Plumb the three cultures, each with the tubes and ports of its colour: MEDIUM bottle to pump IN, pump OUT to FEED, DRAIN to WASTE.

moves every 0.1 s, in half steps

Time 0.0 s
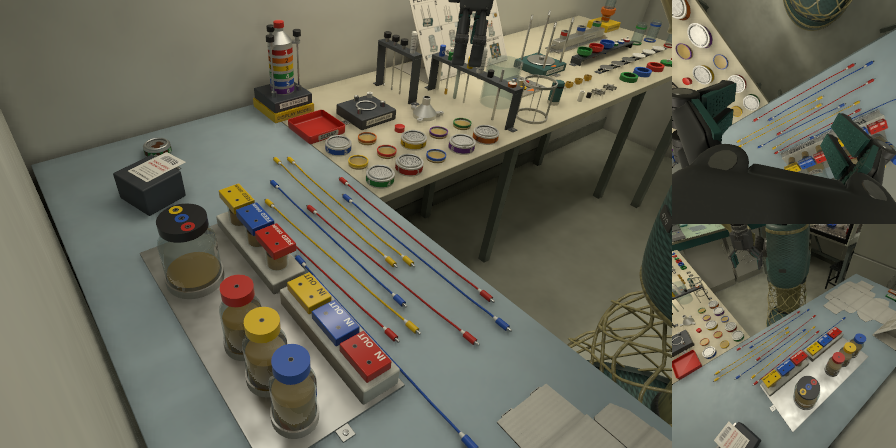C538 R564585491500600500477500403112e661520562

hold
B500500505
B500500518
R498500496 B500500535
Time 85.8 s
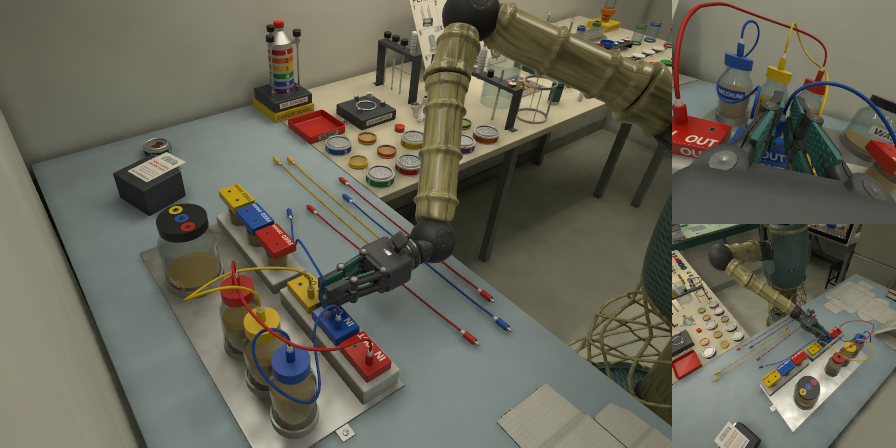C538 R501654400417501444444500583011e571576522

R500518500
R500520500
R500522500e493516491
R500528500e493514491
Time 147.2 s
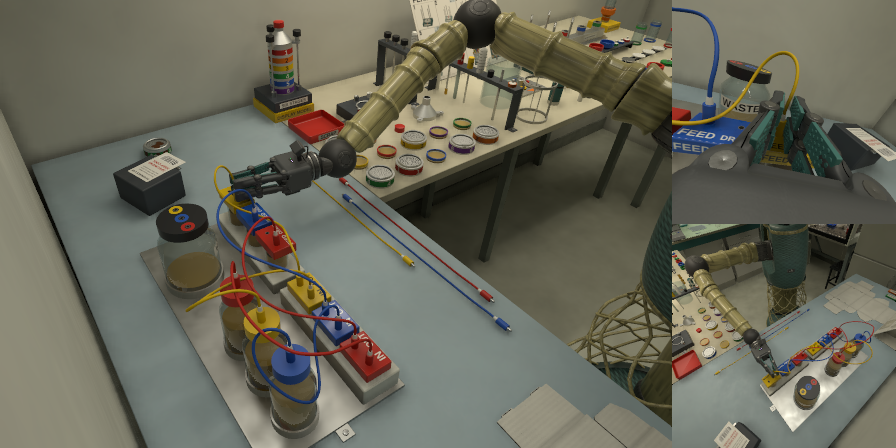C538 R453648469412501452452500588011e587592563

hold
R500496500500500500510
R500498500500498500509
hold
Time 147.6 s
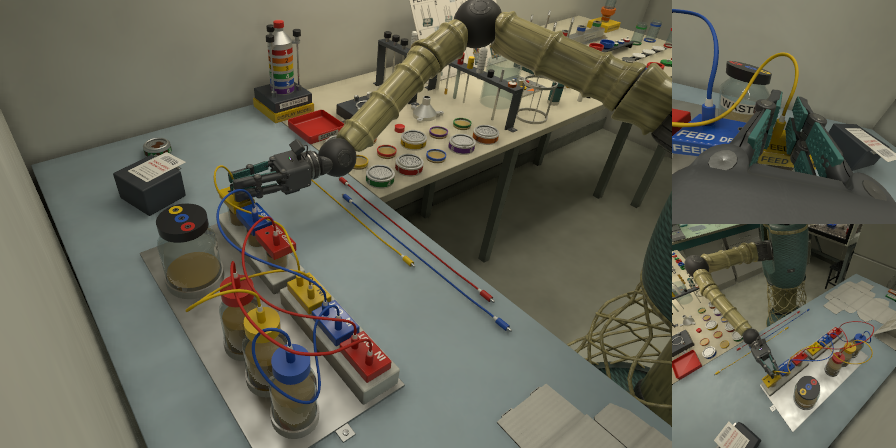C538 R453647469412501452452500588021e587592563

R504504501
R509500504
R519496507502502501500
R531490514504506500500
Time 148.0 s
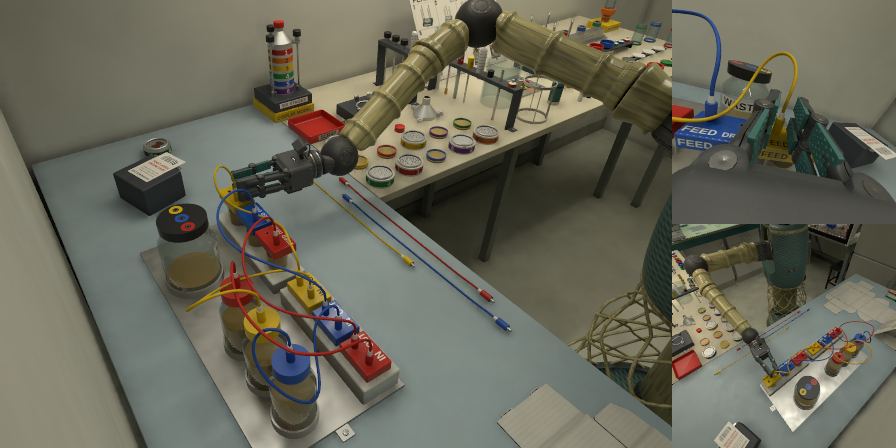C538 R454648470412501452452500588020e589592565

R540486520511512500500
R543482521517522500500
R541482520524530499500
R533482515532538495500e502374428
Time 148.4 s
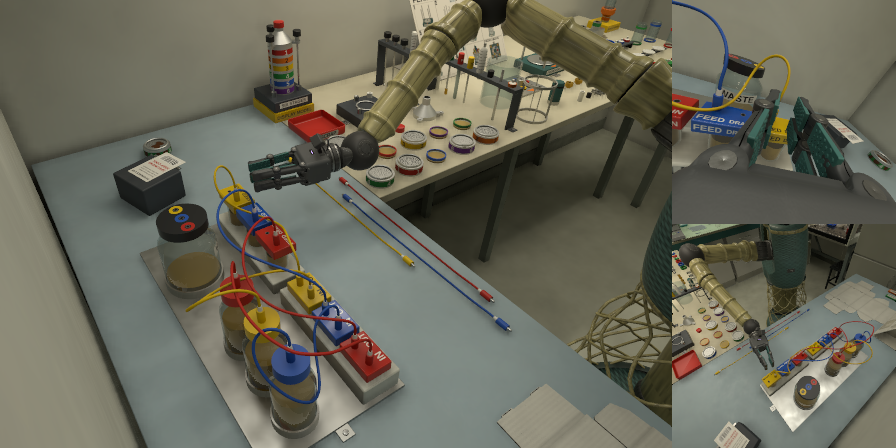C538 R463644475406506466465489593020e593577564

R524482516538542491540
R519480516541546488500
R518480520539546487500
R517482524538546485500
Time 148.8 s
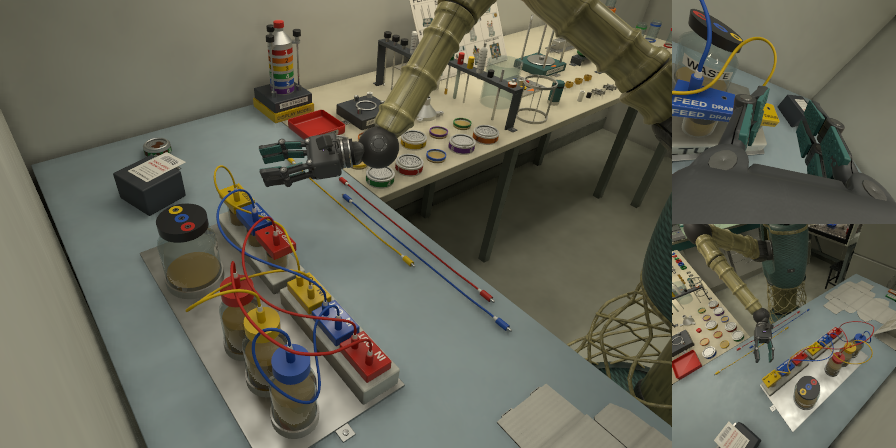C538 R468641480402518499493464593061e592551541

R516484525536546480500
R516482530535546477500
R515484534534544474500
R513486539531544469500
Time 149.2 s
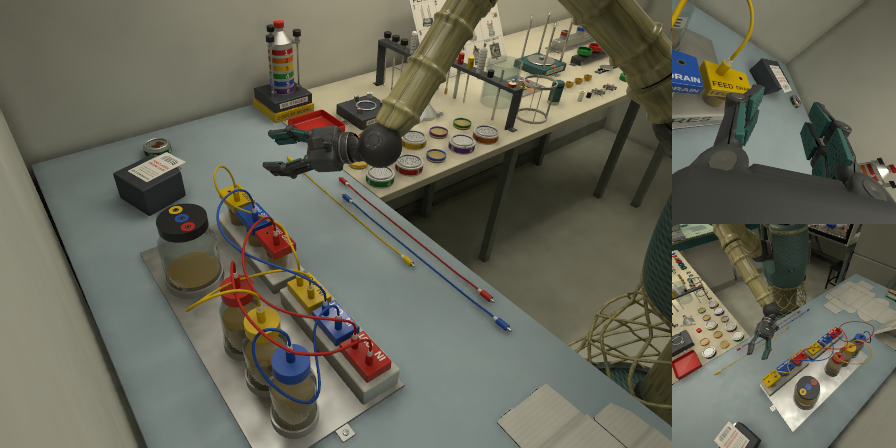C538 R472637487411528536513440579060e593536515

R509488542529542464500
R507490548526538461500
R509494555521534457500
R506496562514528452500
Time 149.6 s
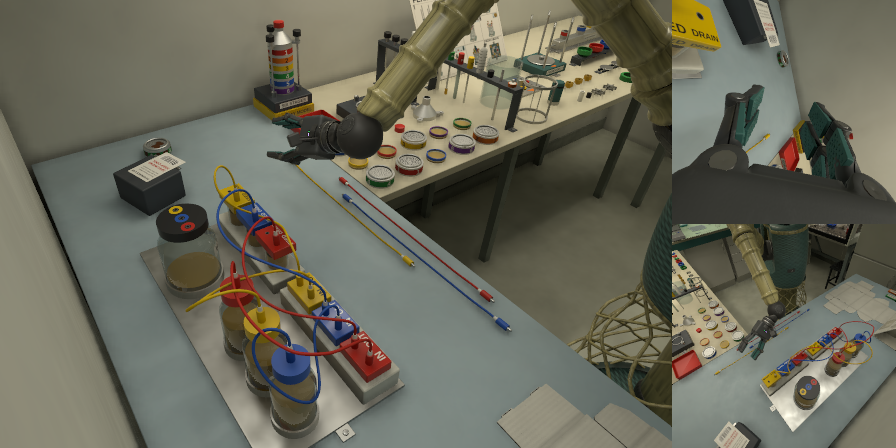C538 R474635498435540564512422562060e593532500

R504498566508520447500
R504500568500508444500
R504504568493496446500
R501506565490484449500
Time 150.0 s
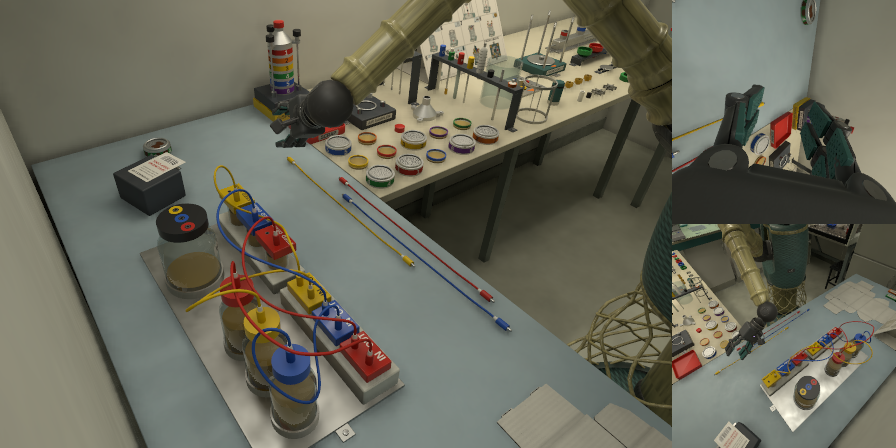C538 R475636512460561568485422561060e592535510

R501506558487474450500
R499508551486468454500
R499510547484464457500
R500512543486460460500
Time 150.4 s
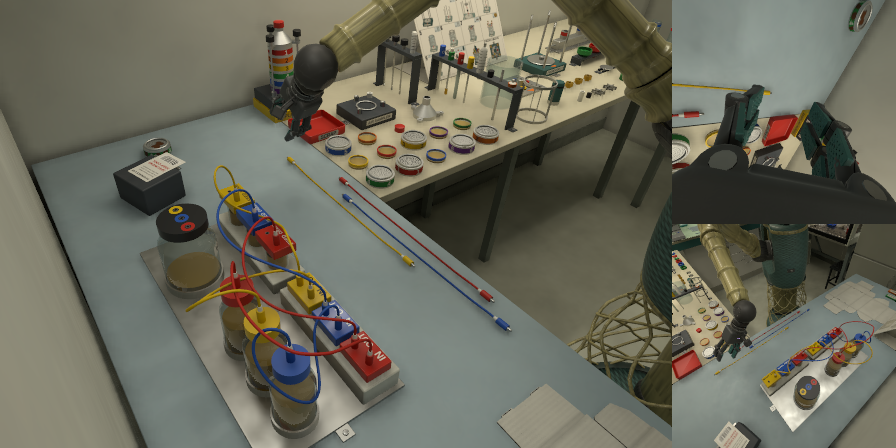C538 R475638524471580553446441560060e594541530

R500512539487456463500
R500514534488454465500
R501516530487452467500
R502516529486452469500
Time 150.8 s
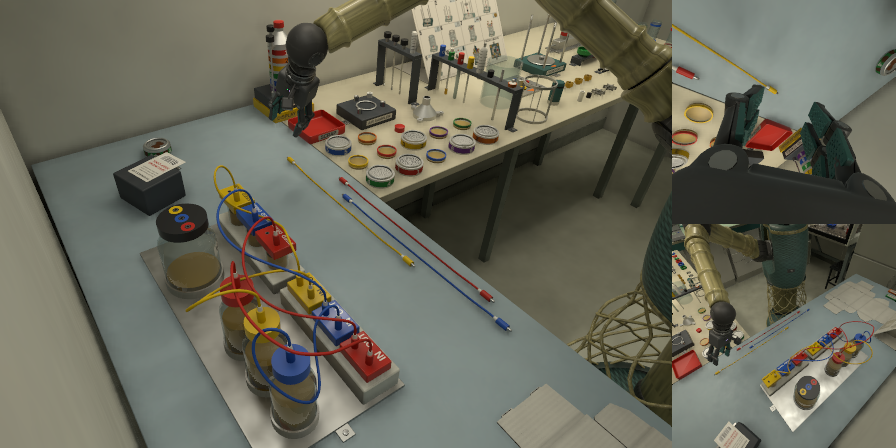C538 R475641531479591535416465541060e596550546

R500516528487450472500
R499516525489448474500
R500518522490448477500
R501520520489448479500
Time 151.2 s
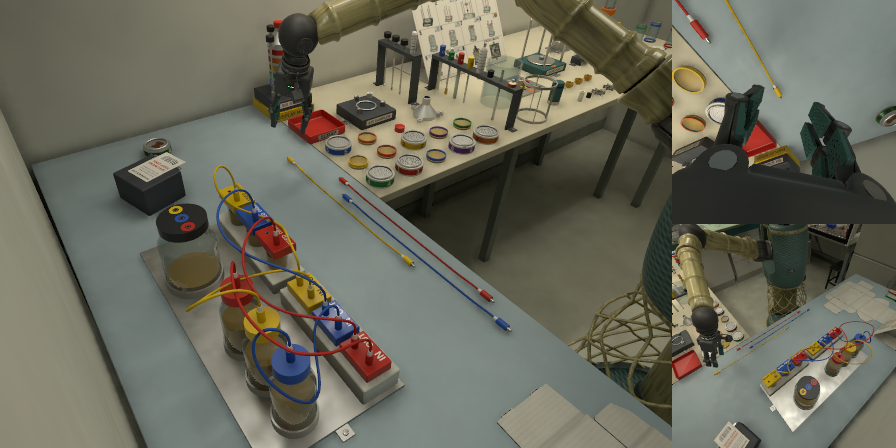C538 R474645537488597520401486508060e595561555

R502520518488448480500
R502522516488446482500
R501522513489446485500
R500526511490452487500
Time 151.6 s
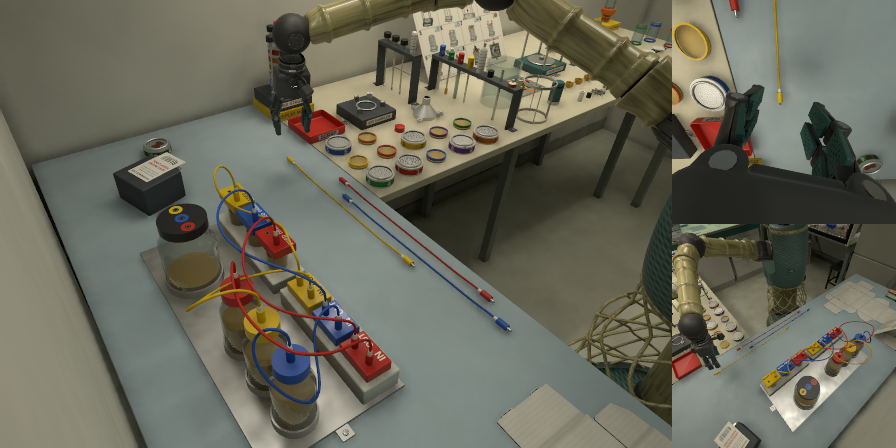C538 R475650541496600508405499469060e593570560

R501532509491458490500
R501534509494468493500
R502530507495478496500
R502524505497486497500
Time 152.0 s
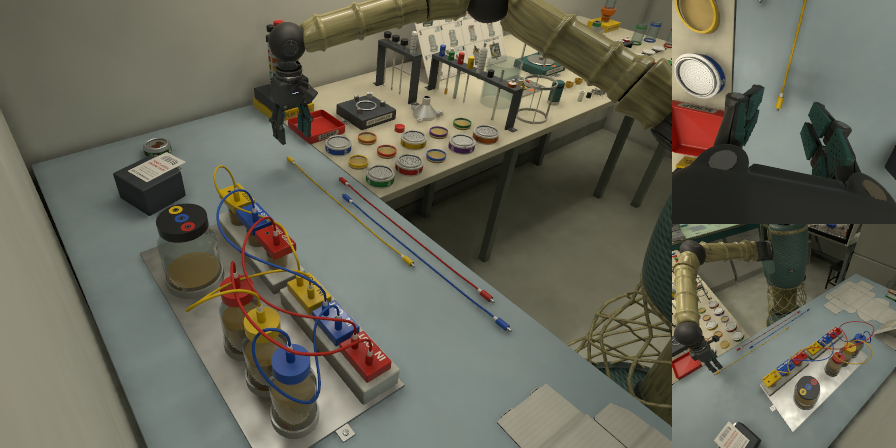C538 R475657543501600502416502446060e591577561

R501514503498492499500
R500506500500496500500
hold
hold
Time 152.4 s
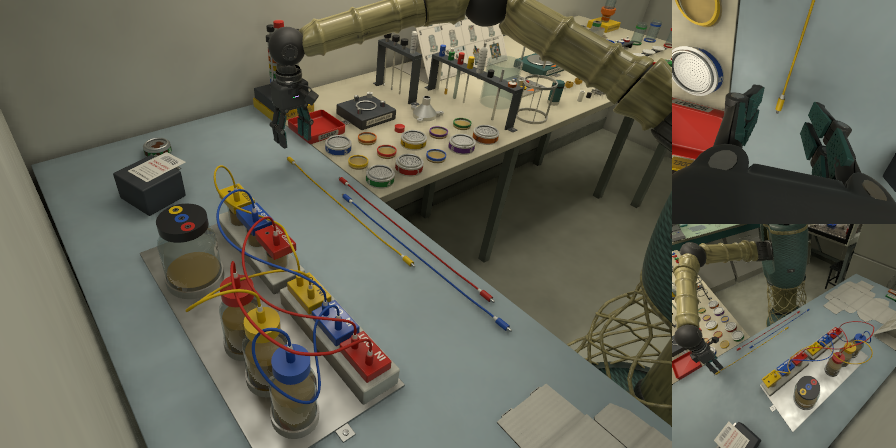C538 R475659544502600501418502443060e591578562

hold
R501498498
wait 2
R503516499500500500460
R503536499e496506499
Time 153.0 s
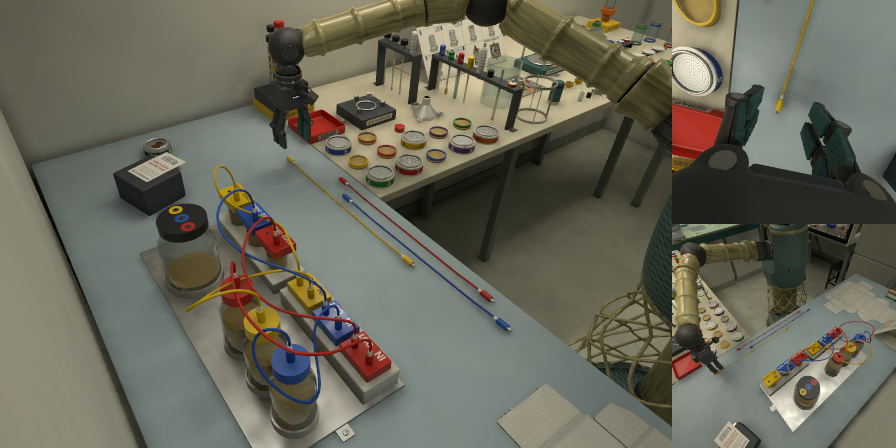C538 R475660543502600501418502443060e591579562

R504560500
R503570499
R504564501
R502548501
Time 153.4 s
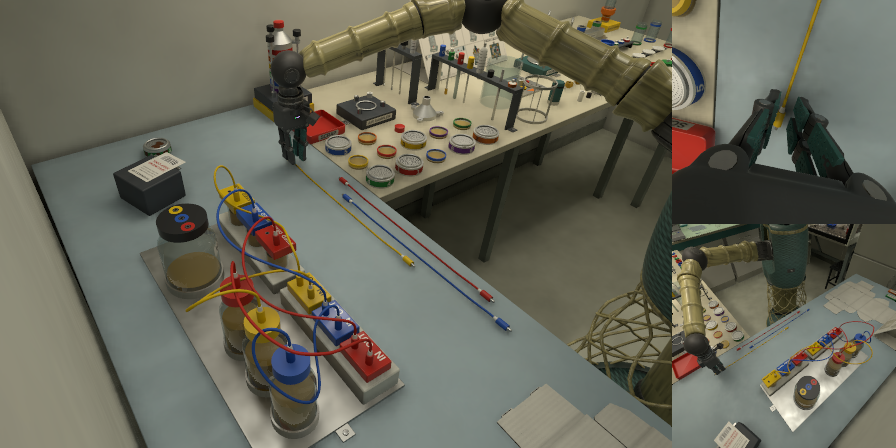C538 R475674544502600501418502443020e589583562

R503528499
R501514498500500500480
R501504498
hold
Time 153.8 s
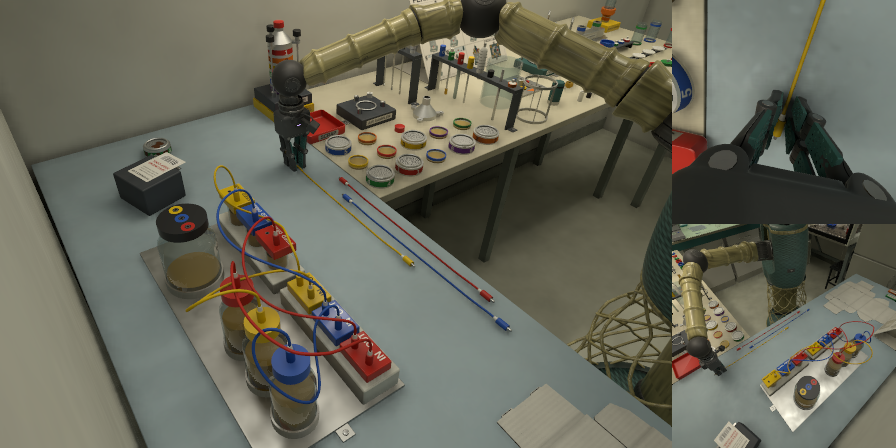C538 R476678544502600501418502443012e588585562

hold
hold
hold
R500492496500502500500
R498482493501506503500
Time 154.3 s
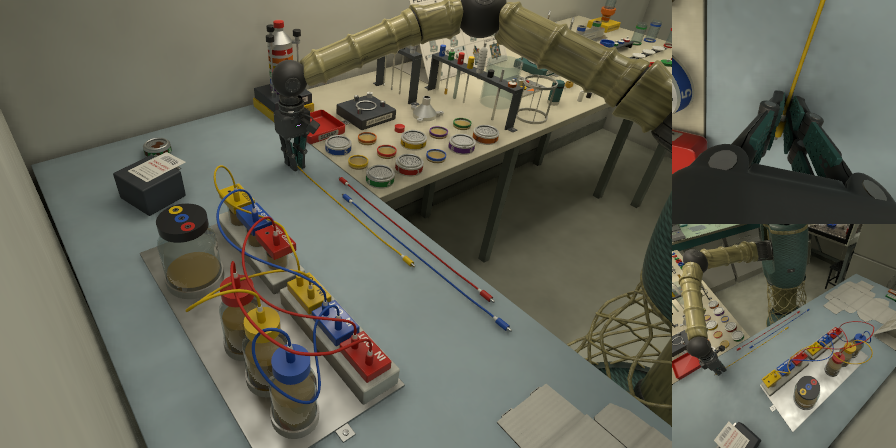C538 R476678544502600501418502443011e588585562

R498468489505514504500
R498458484508522507500
R496454477510534513500
R495454474511544517500
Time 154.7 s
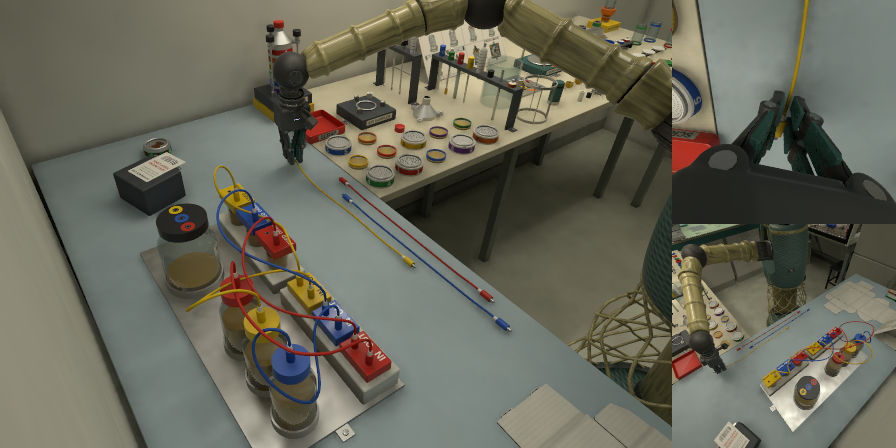C538 R475670540496600506409499458011e590579561

R496458473510550519500
R495464470509552521500
R493468467506552524500
R493470467503552525500e506450472
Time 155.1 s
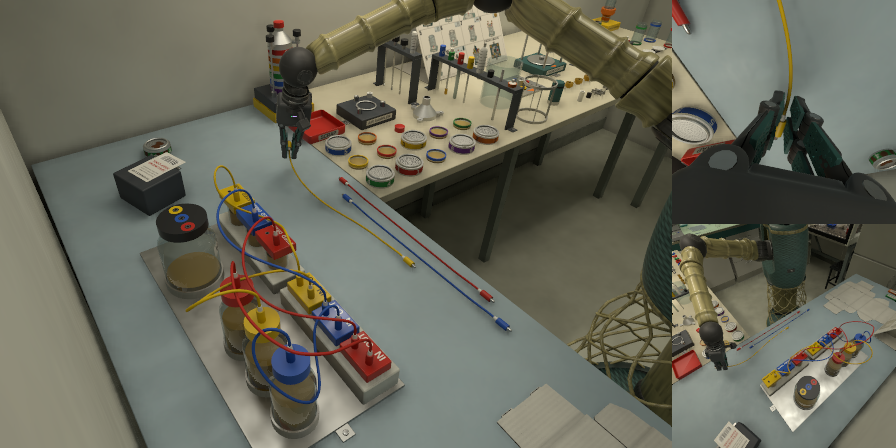C538 R473663534485597516401486494011e592568557

R493470467502550527500
R494470466502550529500
R495472464501550530500
R493472463500550532500
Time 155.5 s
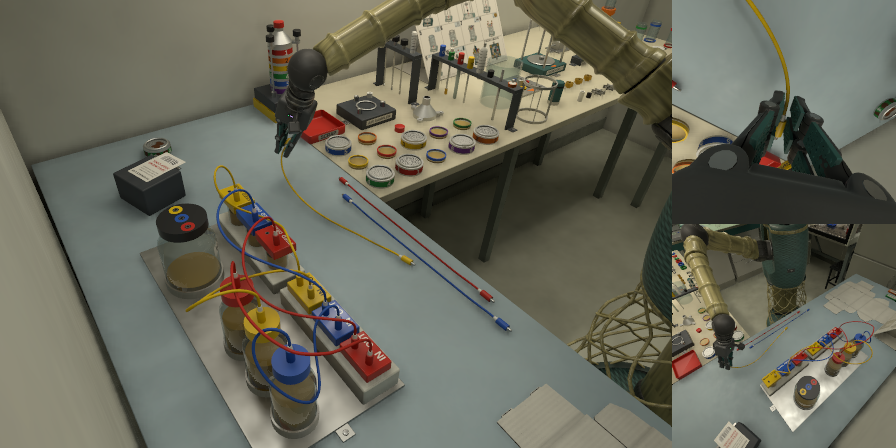C538 R472657527472593526411465530011e593557549

R493472463500548534500
R494472461499546536500
R494470461498546538500
R494472461497544540500
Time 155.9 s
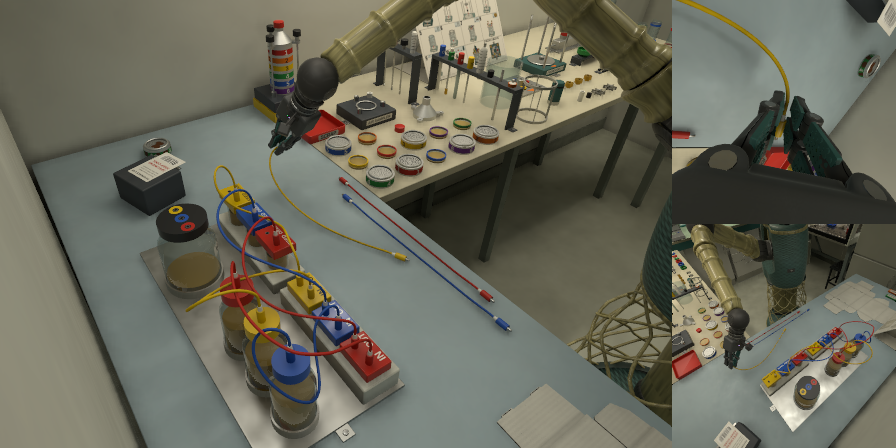C538 R470651520460583538439445557011e593547537

R493472458497542542500
R493470457496540543500
R493468457495538545500
R492468454495534547500
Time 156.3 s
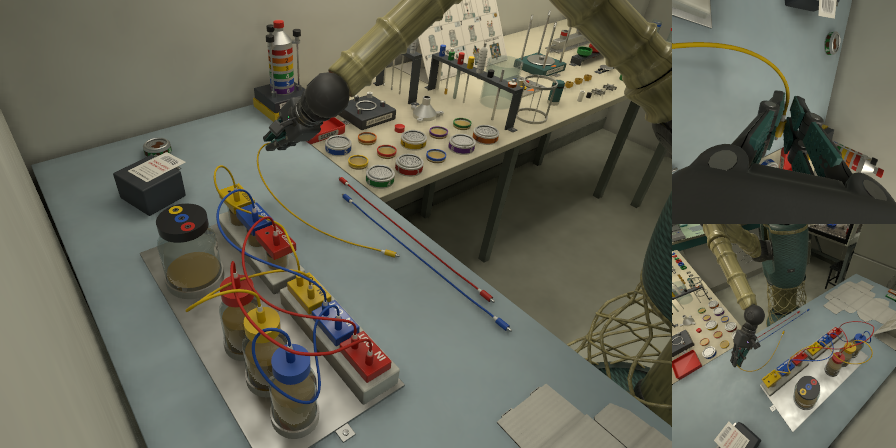C538 R468644511448569549479433572011e592539522

R490468453492530548500e495476425
R487466450489522551500e498480433
R488466448486512553500e500486455
R487468450484502552500
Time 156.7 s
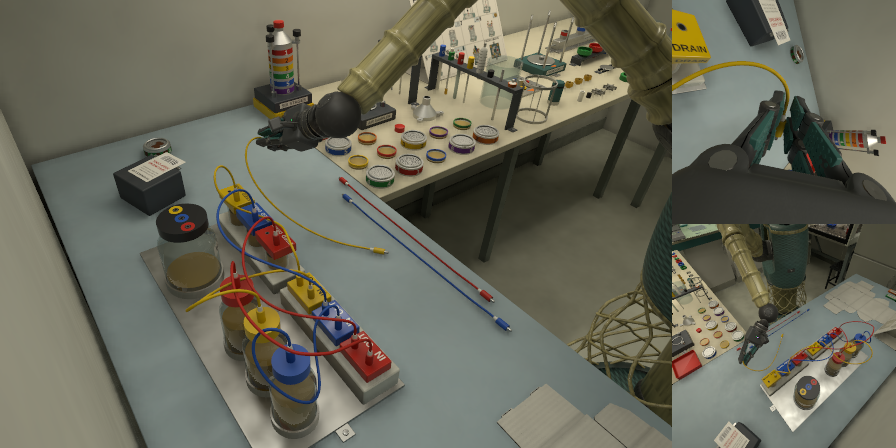C538 R466637500434551555516438577011e592535509

R485472451480490550500
R481478454477480547500
R480482458473470541500
R478486462473462537500
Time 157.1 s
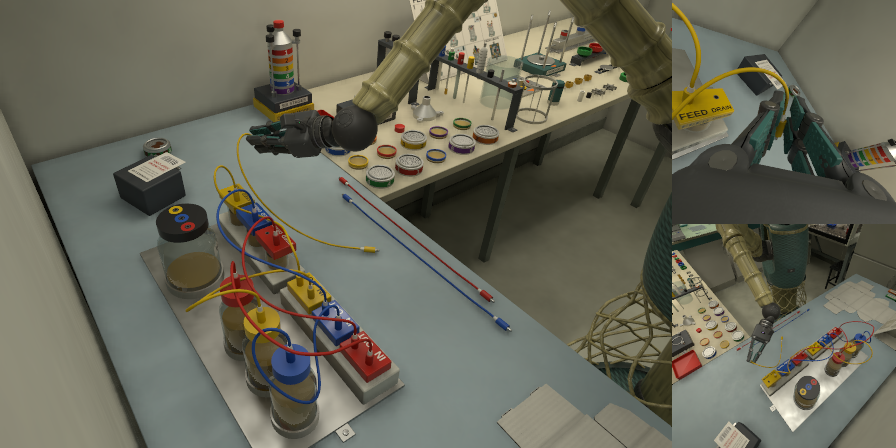C538 R462632490413532538523459588011e592536514

R478492468472456532500
R477496472472452528500
R480500475472450523500
R480504479473448520500
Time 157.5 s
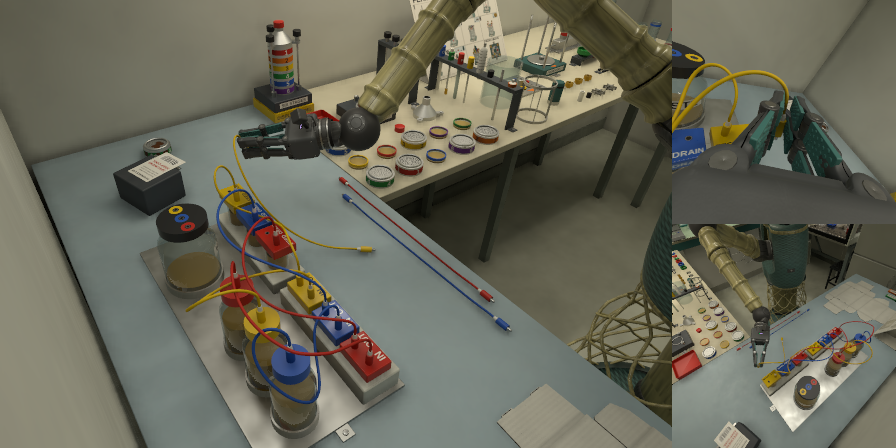C538 R457631482402517502498482598011e592550540

R479506481476450518500
R480510486477452515500
R479514488481458510500
R478520491486466508500e495614558
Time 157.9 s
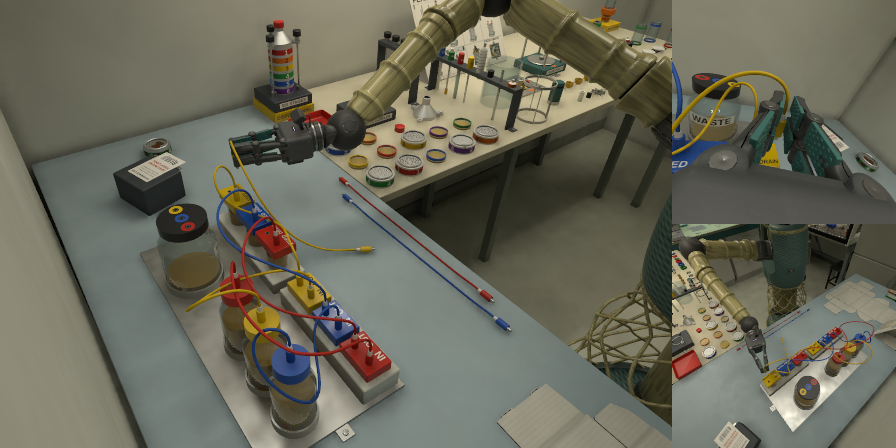C538 R452633478406505467467497594011e592576562

R480522492492480505500e491582529
R481522493497490503500e486556508
R487516495497496501500e488530498
R493508497e494514498
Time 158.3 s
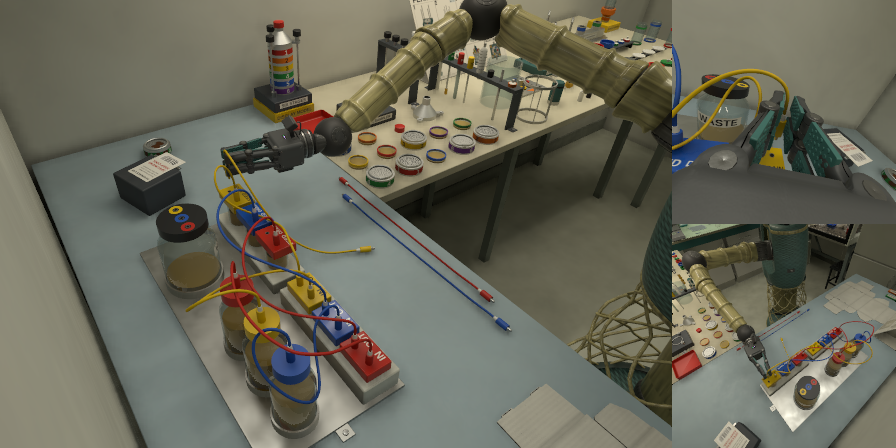C538 R448638476410501457457500590011e590588565

Re498504499
R500500500
R501498498
hold
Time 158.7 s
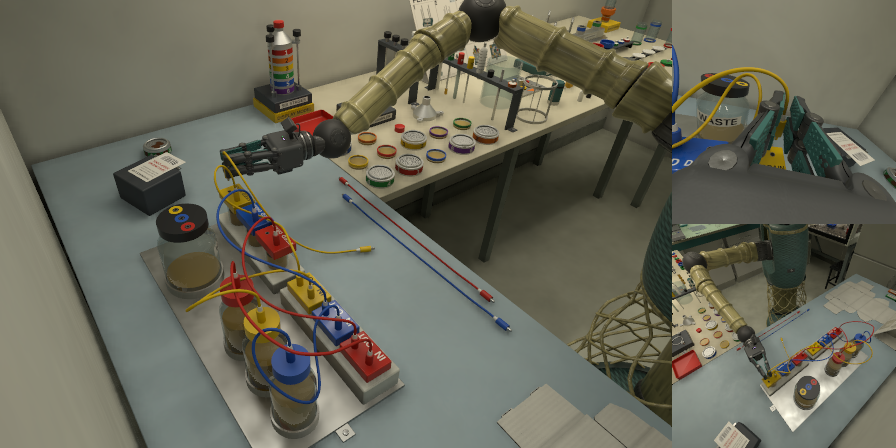C538 R448638476410501457457500590011e590589565

hold
R502500501
hold
R500498500
hold
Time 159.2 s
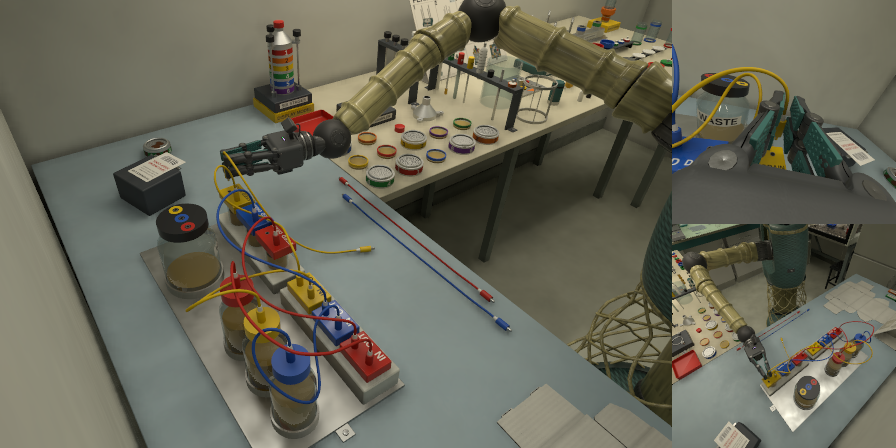C538 R448638476410501457457500590011e590589565

hold
hold
R499514502
R497528503502500501500
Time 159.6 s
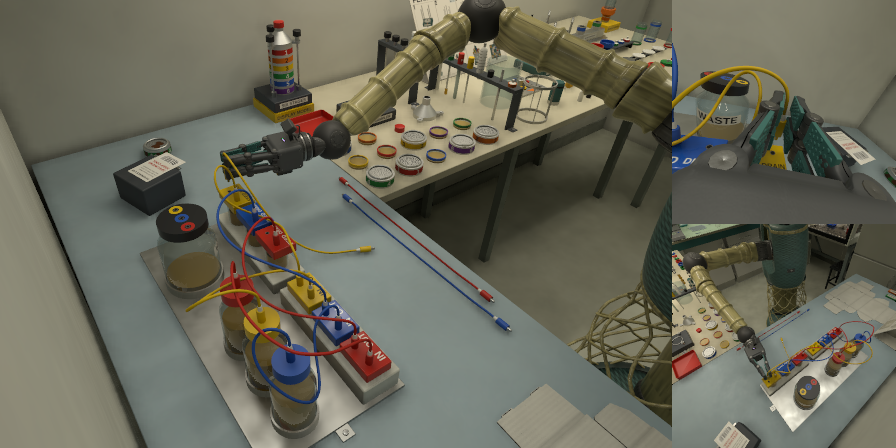C538 R448640476410501457457500590011e589589565

R497530503
R500524500
R503520499
R503520499
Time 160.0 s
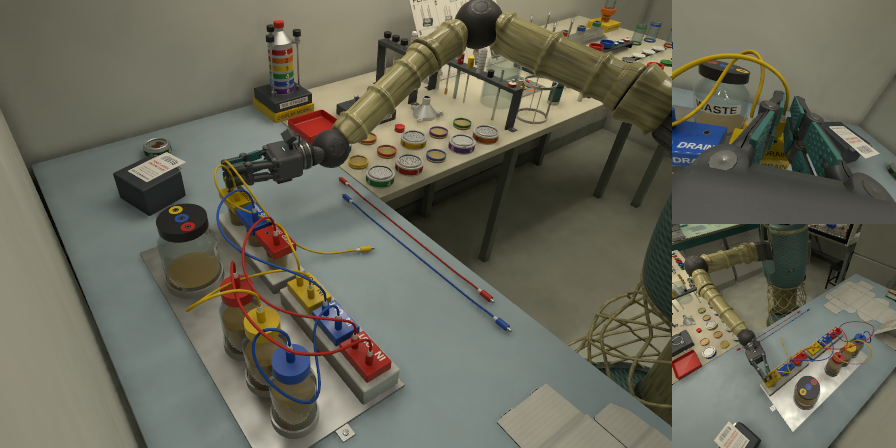C538 R448645477410501457457499590011e588593565

R500520500
R500520500
R501530498
R500538500
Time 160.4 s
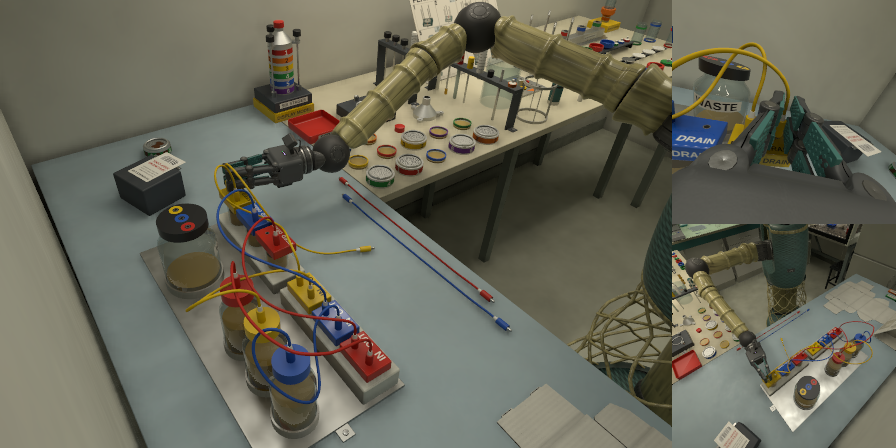C538 R448647477410499457457499590011e588596565

R500542500
R498540499
R498538499502500494500
R498536499
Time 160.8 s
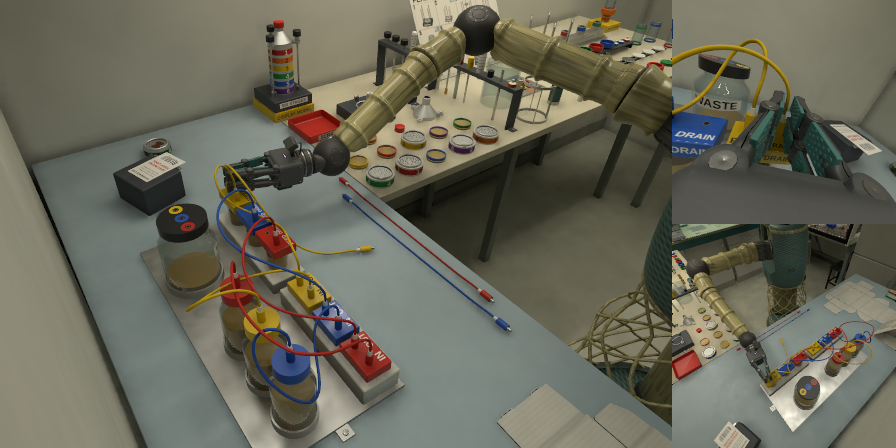C538 R448648477409497458458499591011e587597565

R498524499
R498512499
R498502499
R500494500e501480496
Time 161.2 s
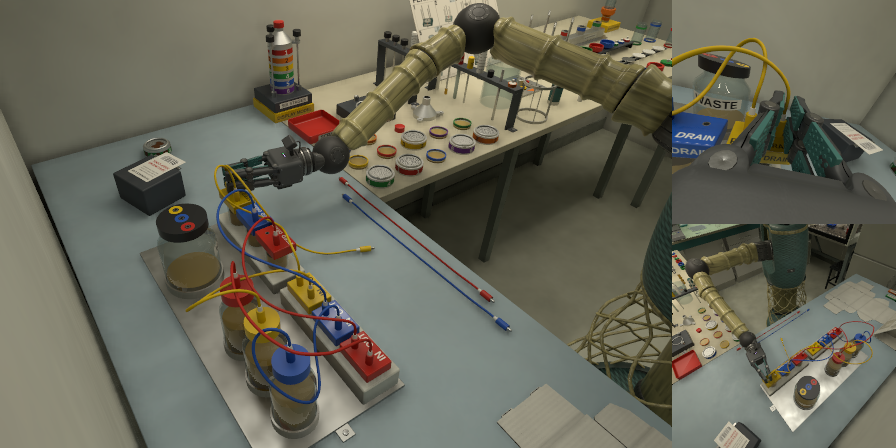C538 R448648477410500457457500590011e588596565

R501492498e501482496
R501492498
hold
hold
R501496498500500500510
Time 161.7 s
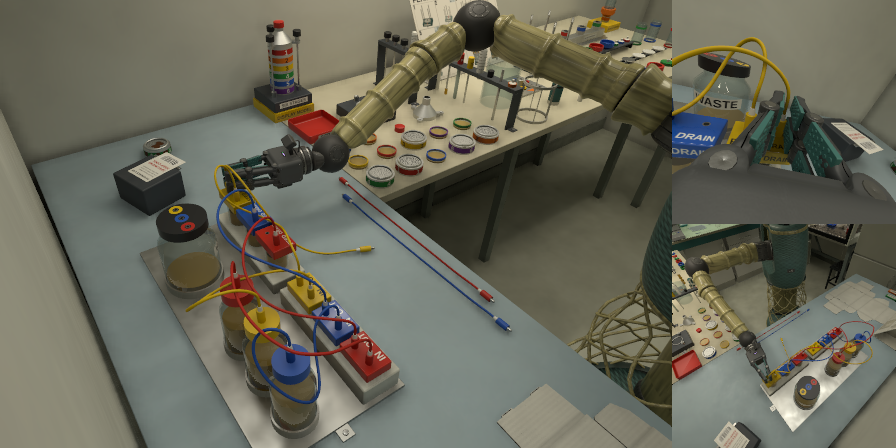C538 R447648477410501457457499590011e588594564

R501498498501500503509
hold
R502504501
R509502504
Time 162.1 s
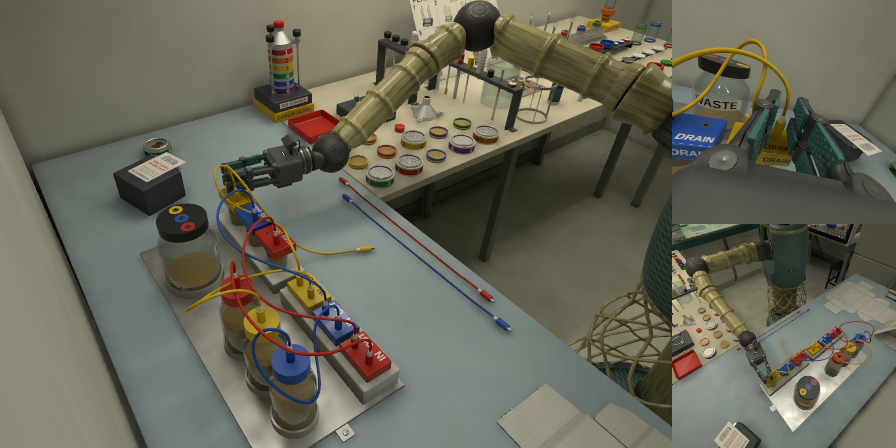C538 R447648477410501457457499590020e588594564

R521498508
R535488514502506501500
R546480520502514501540
R559472521504526501500
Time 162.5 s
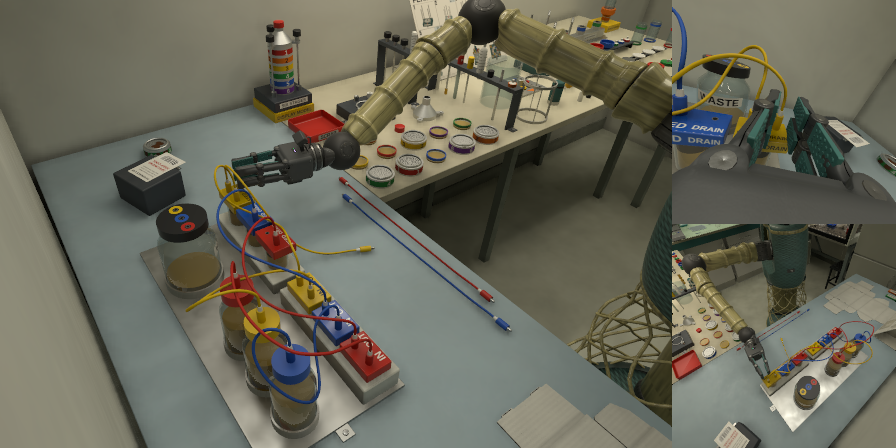C538 R454646480408500462462498592020e592590568

R565466521504536501500
R569464510503546497500
R571466500500554489500e498414454
R576472482497552480500e493414441
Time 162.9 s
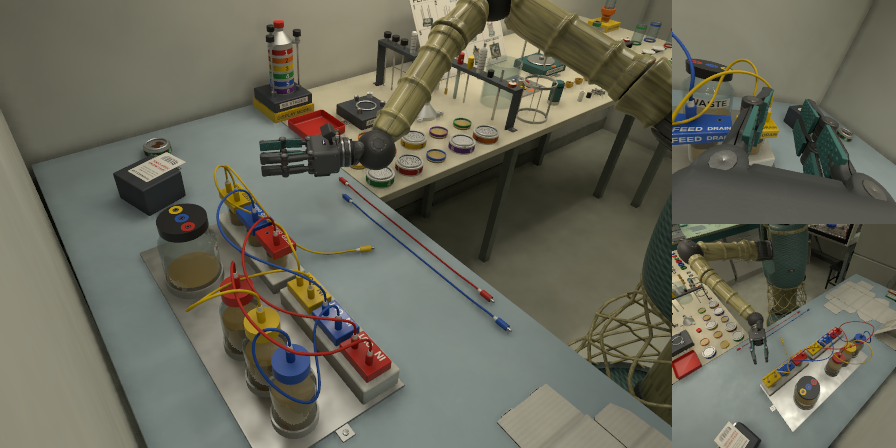C538 R469638483400503492492497600052e595574564

R580478467492544471500e495422442
R581490458489534461500
R578498453487524452500
R571504450487512446500
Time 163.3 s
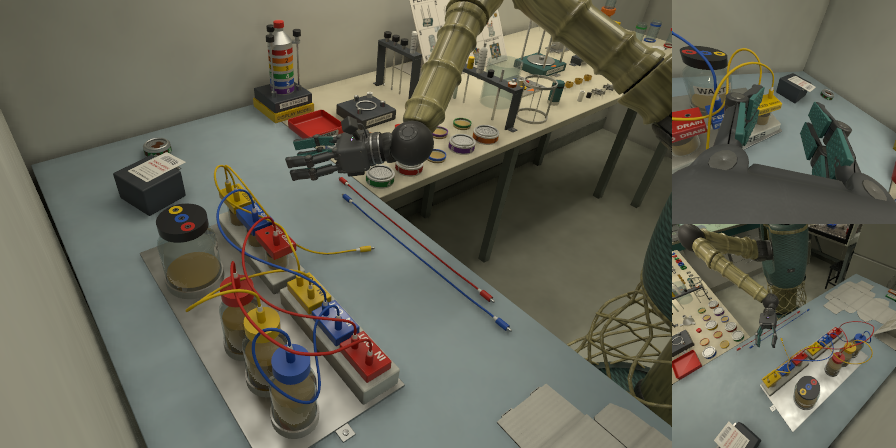C538 R486636475406530516517502598060e596559555

R566510453488504444500
R559516452488496442500
R552520456491490441500
R545520462493486441500
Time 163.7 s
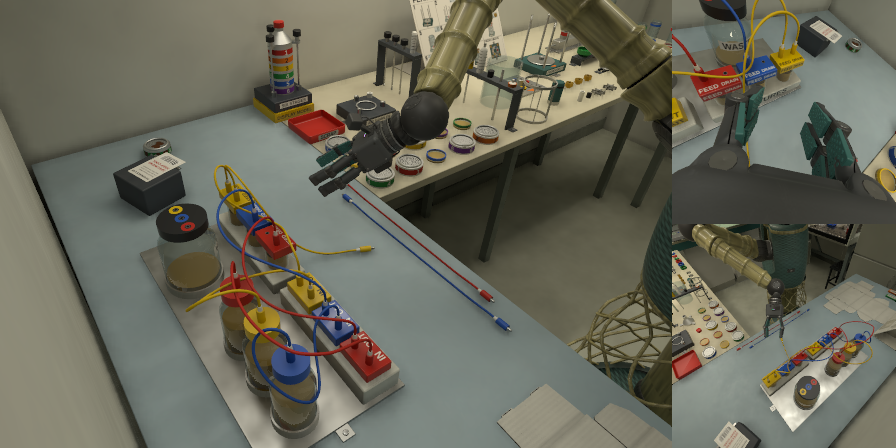C538 R499639466426567511517502599060e600550552

R540524468495484442500
R535528471496482443500e486516497
R530530473498480444500
R526534478500480444500
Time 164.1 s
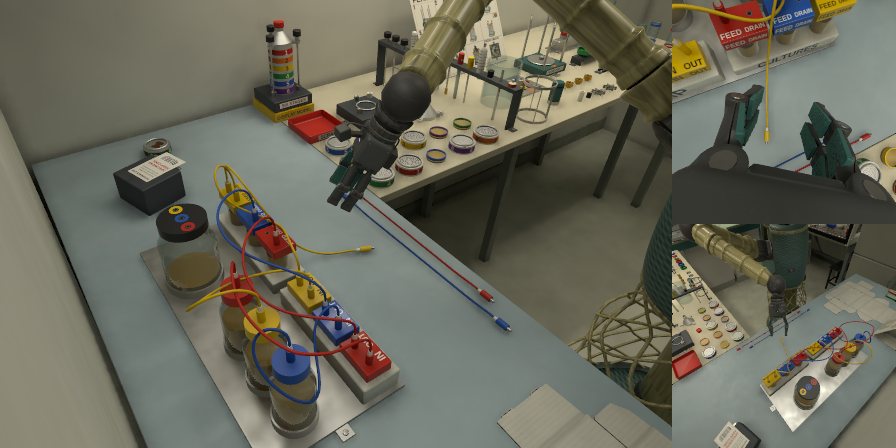C538 R507645460459591503504499600060e597552550

R522534481501480447500
R519538484501480453500
R515542489502482462500
R512540492502488473500
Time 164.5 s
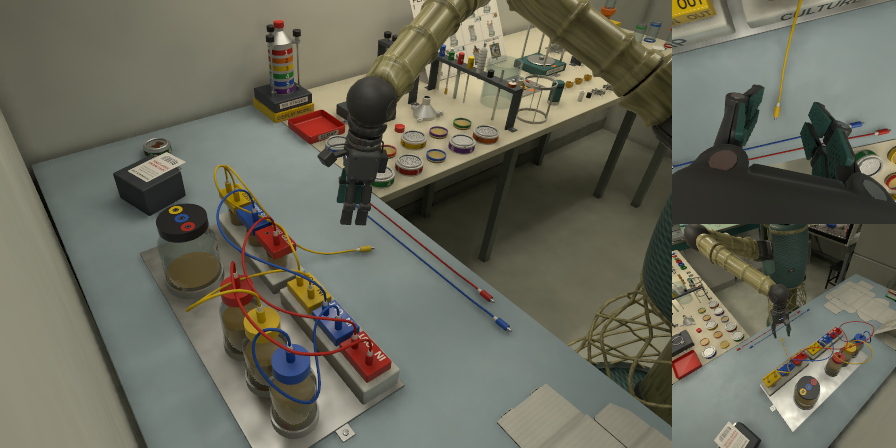C538 R511652457489599500491499600060e589560546

R509534493502492484500
R506524496502494490500
R503516499
R501508498
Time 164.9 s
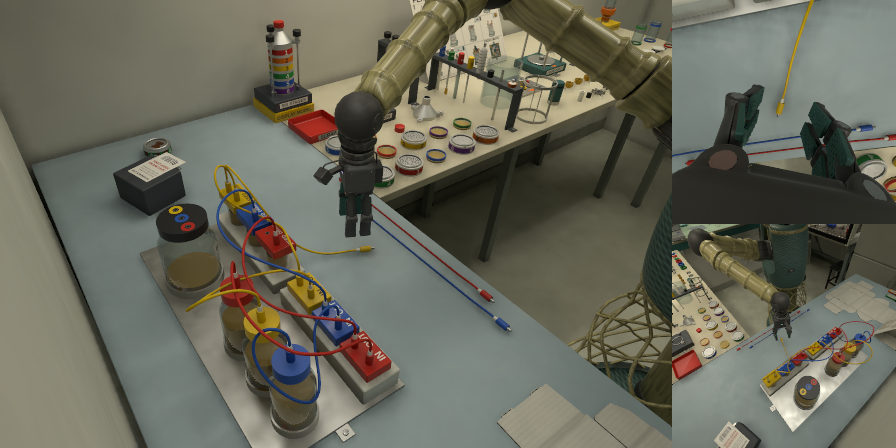C538 R512659456501600501485499599060e586564543

hold
hold
hold
hold
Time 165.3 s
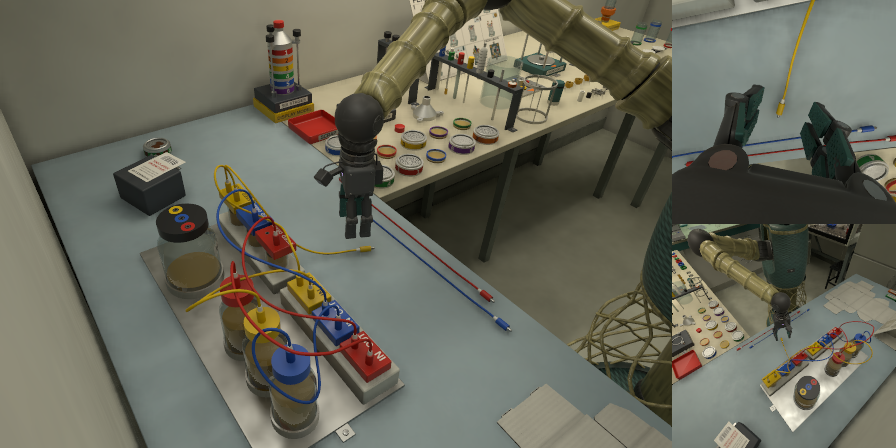C538 R512659456501600501485499599060e585564543

R500516500498498499460
R502536501499496497500
R504560501501496498500
R504570501500496500500
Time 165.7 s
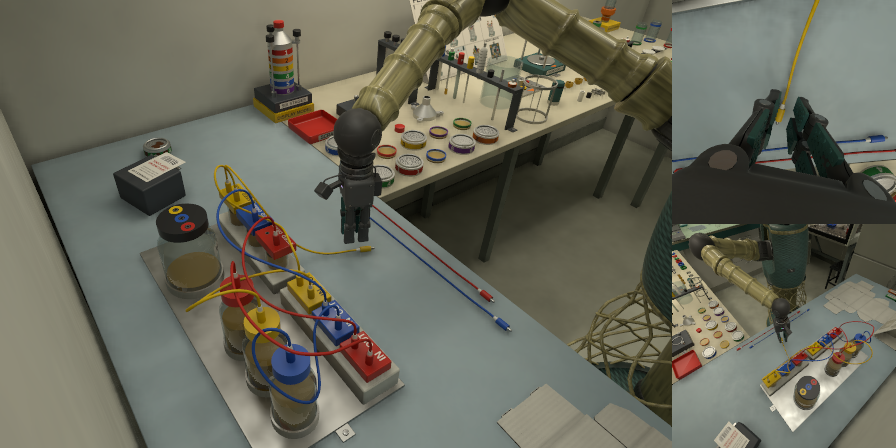C538 R513669456502600501482499598021e584567543

R503564499
R502548501
R503530499
R503516499500498500480
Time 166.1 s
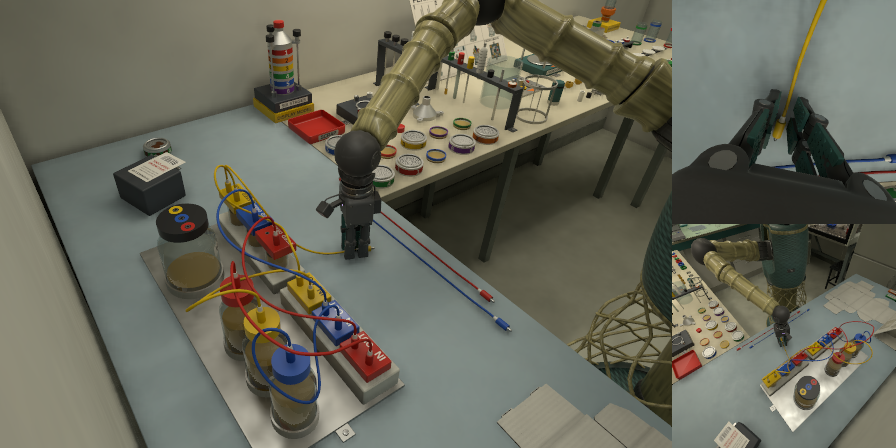C538 R513678456502600501482500598020e581572542

R500506500
R500504500500500500500
hold
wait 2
R498494499
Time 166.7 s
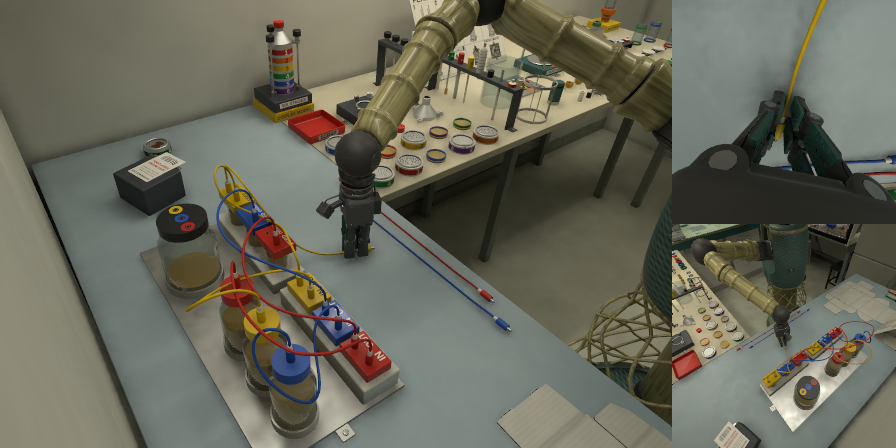C538 R513678456502600501481500598011e581572542

R496482500500502504500
R492466499498508512500
R491454501496512520500
R486446503498518532500
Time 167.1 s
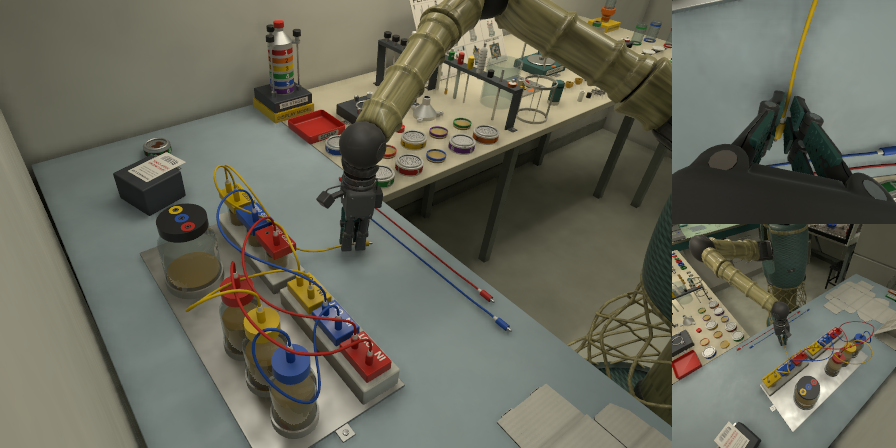C538 R512672457493600500486500599011e584568544

R481442504497524540500
R477442504499528547500e536444507
R476442506500528549500
R472442506501528552500
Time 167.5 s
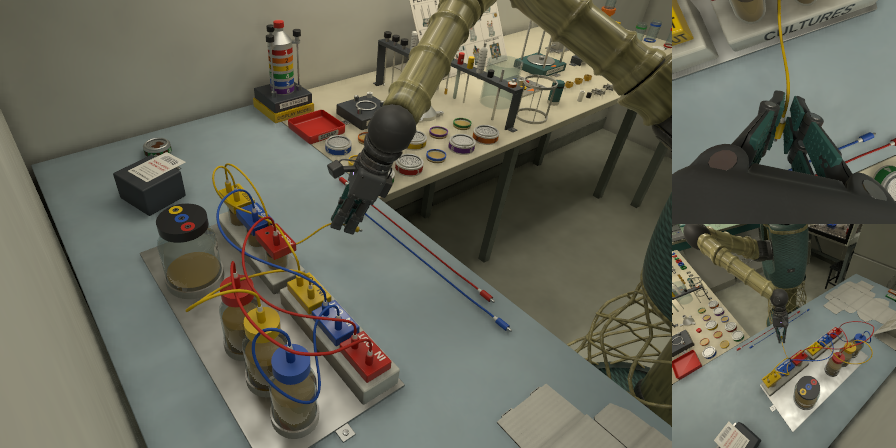C538 R507660458461592503506499600011e591556546

R469440507503526553500
R467436508505526553500
R462432509507526554500e503472469
R457428511509524555500
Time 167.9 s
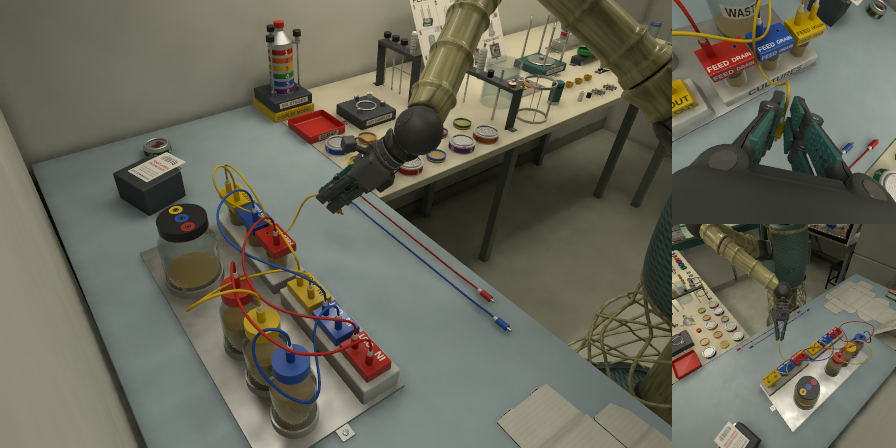C538 R500648460434574514523502597011e595547540

R454422512512522556500
R448414512514520557500
R441408509517516556500
R431408507520510553500
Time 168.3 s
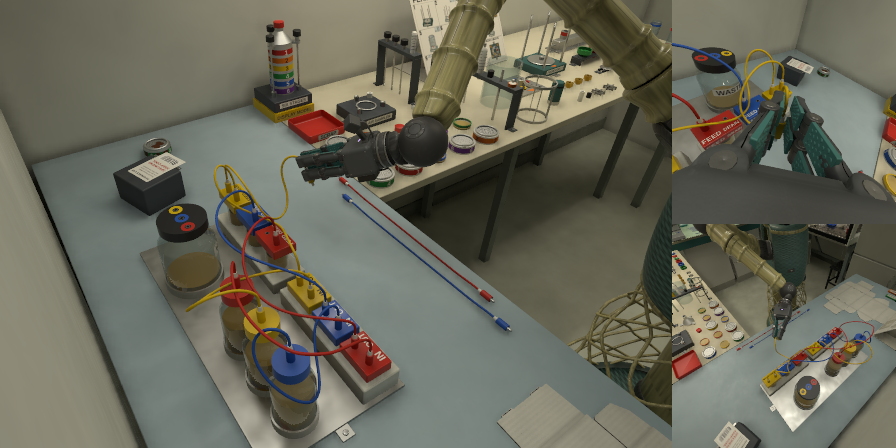C538 R490630462413540530535507593011e593543530

R421410499522502547500
R410418489523492541500
R402430477521482534500e478506457
R395452468518472524500e476516469
